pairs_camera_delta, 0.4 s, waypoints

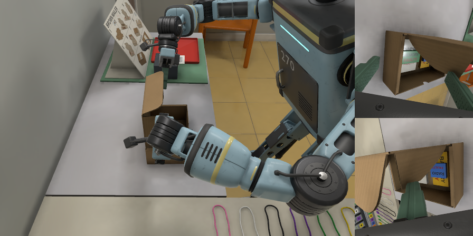R -48 -114 946, -10 99 4, -11 -5 99, 0. L -51 65 801, -13 13 98, 7 -99 14, 108. Base. Camera 733, 1 -74 -67

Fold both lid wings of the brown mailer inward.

R: position x=+2 y=-19 z=+21 rotation rx=-0.1 ry=+0.0 rz=+0.1 grip=+1 | L: position x=+3 y=+19 z=-21 rotation rx=-0.1 ry=+0.0 rz=+0.0 grip=+1 | base forward=+0 left=+0 turn_left=+0.0
